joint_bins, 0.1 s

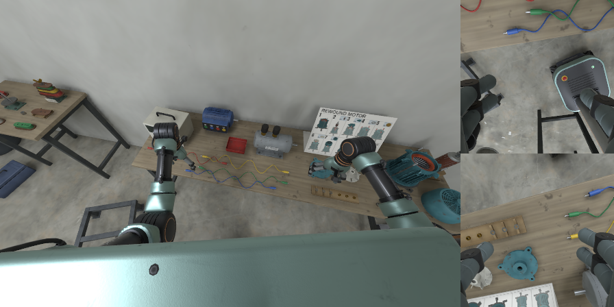R joints -4 44 100 43 -93 -56, 403 -444 248, 1 0 -100, 45 89 0, 93, tips 0 -58 146, 12 52 147, -12 52 147. L joints 17 -6 89 -6 -107 63, 501 203 247, -1 1 -100, -46 -89 0, 93, tips 0 57 146, 12 -53 147, -12 -53 147. Torso joints 931. Base. Camera 122 -6 919, 54 -3 -84, -5 -100 0

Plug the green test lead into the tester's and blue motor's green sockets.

132 121 127 122 125 152 155 128 130 128 128 126 128 128 126 128 135 127 118 127 131 103 157 128 126 128 128 131 128 128 131 128 128 128 128 128
